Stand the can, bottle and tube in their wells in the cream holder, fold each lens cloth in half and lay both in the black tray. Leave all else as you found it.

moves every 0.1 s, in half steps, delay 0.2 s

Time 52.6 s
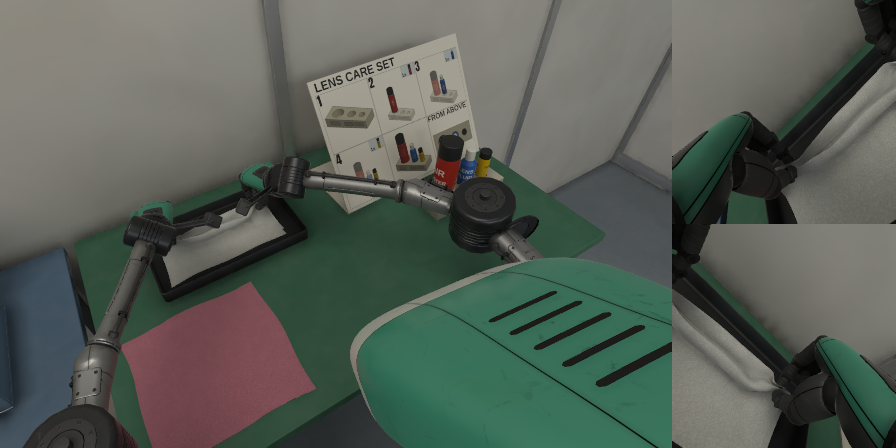C545 R449662430484595525434471569000t516539623i517555624m506545563r490543556l478542551e552619370 L408662404483595526534530411000t517461624i518447625m506455563r490457556l478458551e430622285

R493518519 L493516519
R500510508
L500502503501500501500
hold
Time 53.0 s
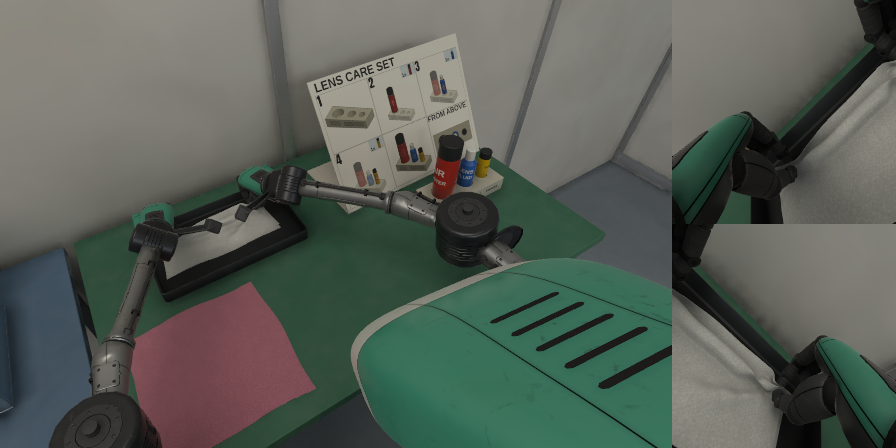C545 R446665434482594529435466568000t516540623i517555624m506545563r490543556l478542551e548622368 L405665408482594529533534412000t517461624i518447625m506455563r490457556l478458551e432625289

hold
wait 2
R501508504t500505498i500495498m500500501r500500501 L499500501t500491497i500508497m500500501r500501501
R501506504t499488502i498511502m500498503r500499504l501498502 L500498500500502500500t499509501i498490501m500501505r500502503l501502503
Rt499469503i498529503m500499506r500498508l501499505 Lt499529502i497469502m500502508r500501505l501502506
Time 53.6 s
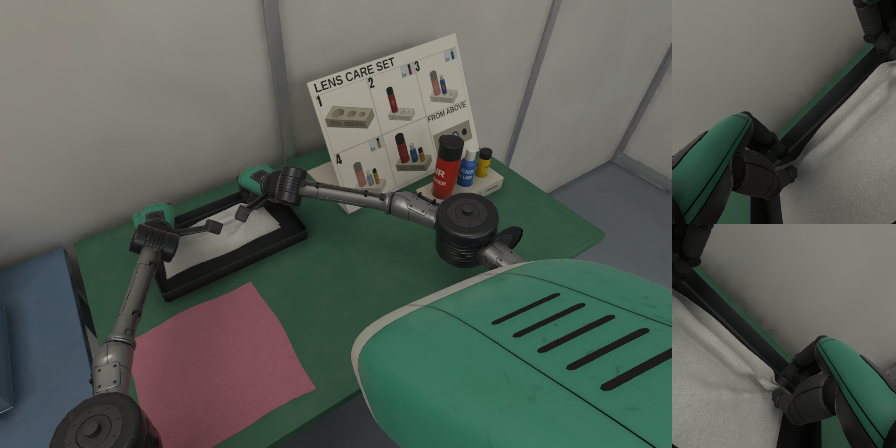C545 R446665434482594529435466568000t516540623i517556624m506545563r490543556l478542551e548622368 L405665408481594529533534412000t516461624i518447625m506455563r490457556l478458551e432625289

R503504503t499463502i498533502m500499510r500499505l501498505 L500498500500500500500t499536501i498466501m500501506r500502506l501502507
Rt499460501i499526500 L500498500t499533499i498471499l500501505
R504506499t500461498r500500502 L501500499t500529498m500499505r500500502l500501503
R504492502t500462496i500511498m500501502l500500502 L500486500t500526497i500494499r500500502e499486499
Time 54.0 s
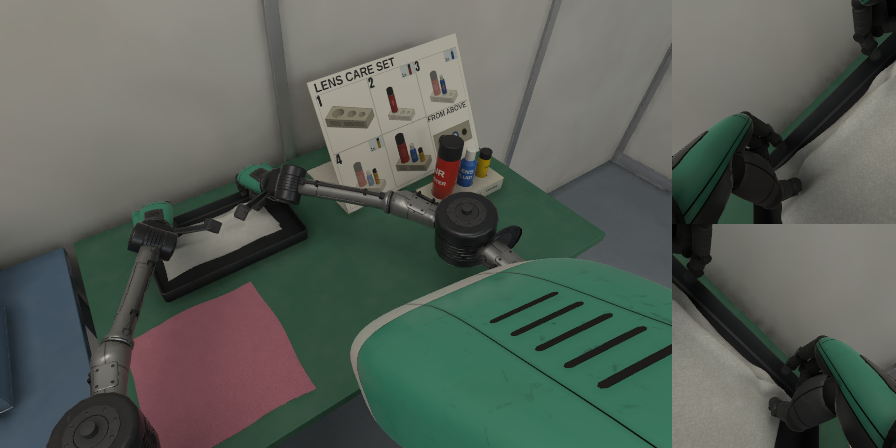C545 R446664434481594530435466568027t515521624i515583626m506543573r490541562l479540556e548622368 L406664408481594530533535412036t515486625i515412626m506457570r490459563l479461558e432624289

R503476497t501463494i500511498r500500502l500500502e510478505 L500468494t500522497
R507462472499500499500t501471494i500503500r500500502 L503452470499500499500t500515497m500500501r500500502
R513450443496500498500t503485496i500499501l500500502 L510446443497500497500t500497501r500500502
R519462419492500497500t501509503 L515462417493500495500t500490502
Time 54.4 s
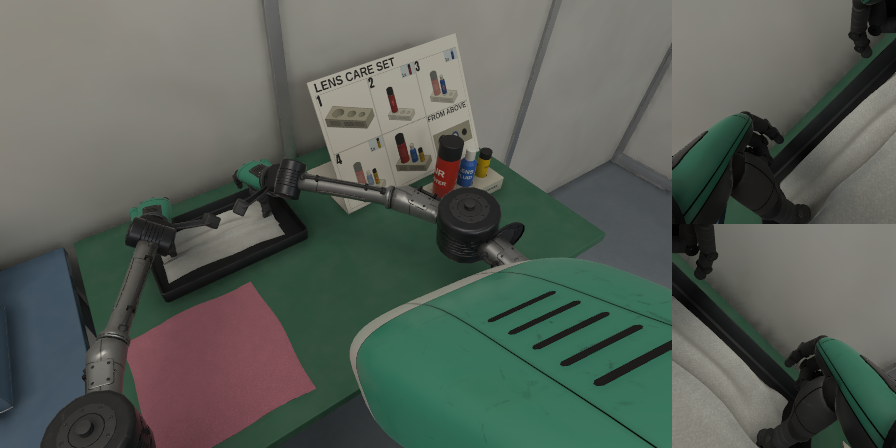C545 R446660433482594529435467568069t515485620i515594625m506544574r490541564l479540558e550618369 L406659407482594529533533412062t515509622i515409625m506456574r490459564l478461559e430621286

R518486406489500494500t500517505i500498500r500499501 L517486405489500494500t500489502r500501501
R519506400486500491500t498518505e532476509 L516506398485500492500t500493501e467488414
R517508396486500491500t498512502e527474506 L516508395486500491500e473490412
R520506394488500492500e521478503 L519506392486500491500e477494411
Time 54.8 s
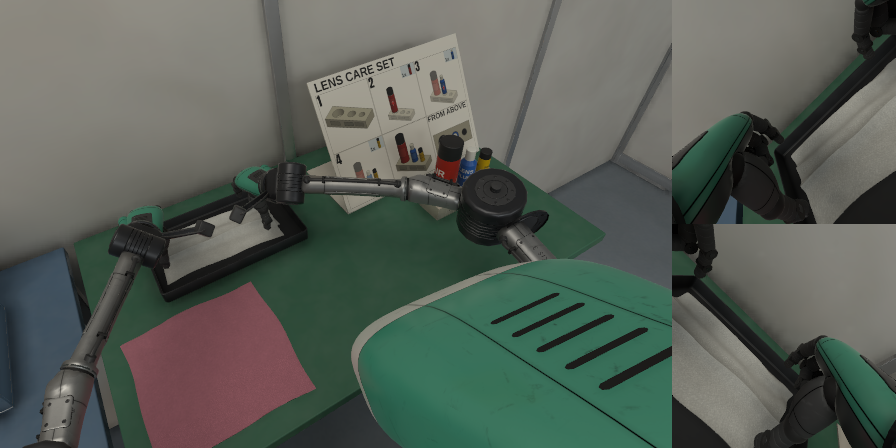C545 R450655415485596523434473570057t516496624i515591626m506544574r490540566l478540559e558612372 L409654388485596523534527410051t515499624i515408625m506456574r490460566l479461559e423618270

R521504391488500492500e515484502 L518504391488500492500e484498410
R522504392488500492500t500501500e511484501 L519504392488502492500
R520506394488500492500e504486499 L519508392486502491500
R520508394488500492500e500488497 L519508392486500491500
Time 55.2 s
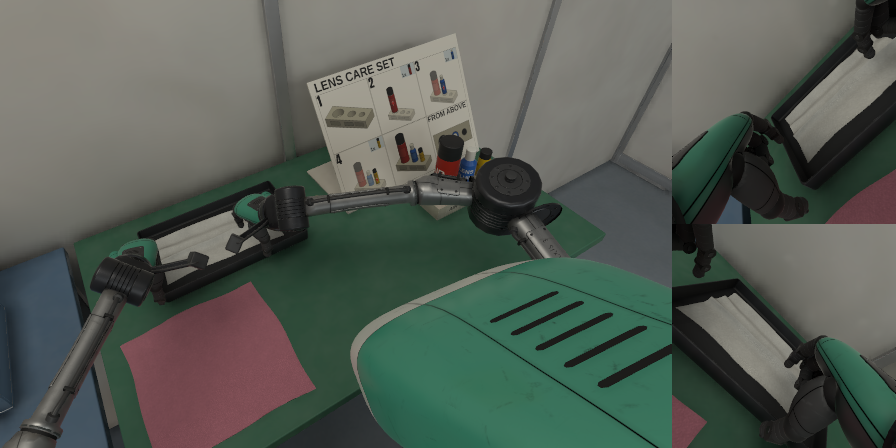C545 R454657393490598516433482572051t515502624i515591625m506544574r490540566l478540559e562608373 L413655366489598516535519408050t515498624i515408625m506456574r490460566l479461559e419617252

R519504392486500491500e496488496 L518504393486500491500
R519504392485500489500e485490492 L518504393484500491500
R519508395482500489500e482494492 L518508393482500489500
R519508400484500491500e485492492 L516506400484502491500
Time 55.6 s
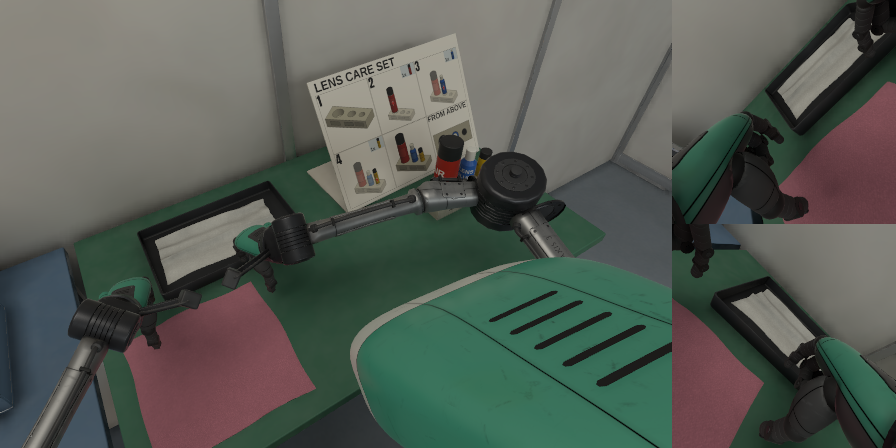C545 R459658371495600507432491573051t515502625i515591625m506544574r490540566l478540559e561606372 L417657345495600507536509407050t515498624i515408625m506456574r490460566l479461559e420619234

R518510409489500494500 L515510409489502494500
R514512429 L513512430493500495500
R508512452497500497500 L508514452
R504510475 L504510475
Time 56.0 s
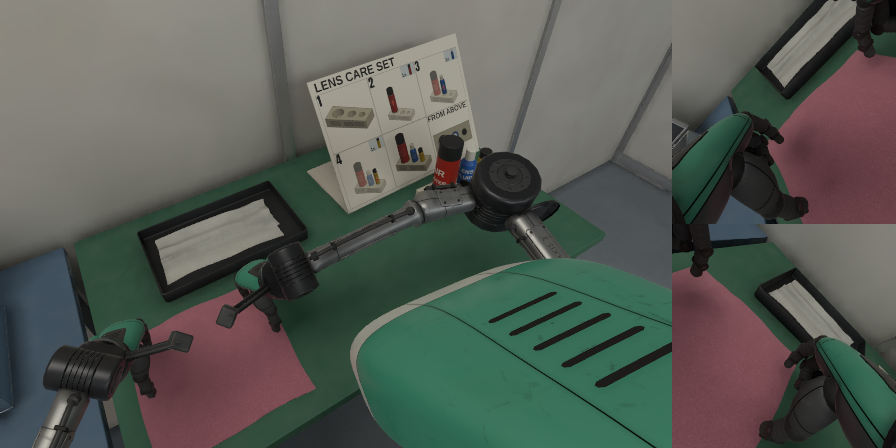C545 R462660353499600500432499573051t515502625i515591625m506544574r490540566l478540559e558605370 L420659326499600501536501407050t515498624i515408625m506456574r490460566l479461559e424621219

hold
hold
hold
R501508501 L501506501
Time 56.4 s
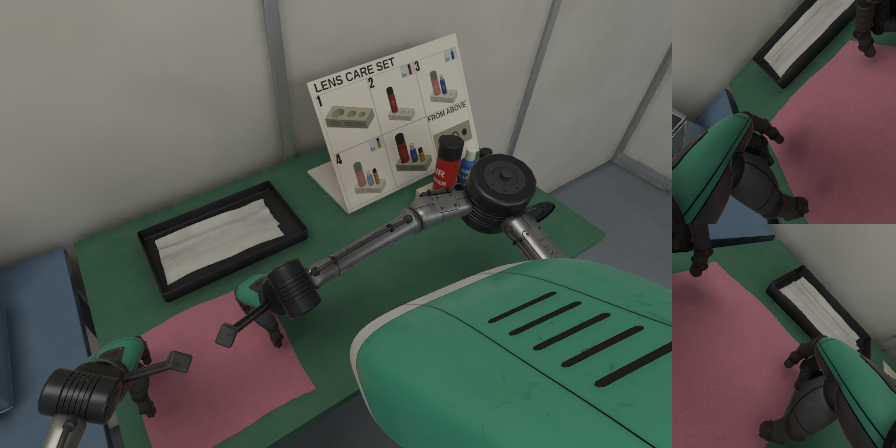C545 R463661350501600499432501573051t515502625i515591625m506544574r490540566l478540559e557605370 L421660323500600500536500407050t515498624i515408625m506456574r490460566l479461559e425622217

R501524501500498500500 L504520502
R503534500 L507532502
R503532500 L504534502
R503522500 L504528502
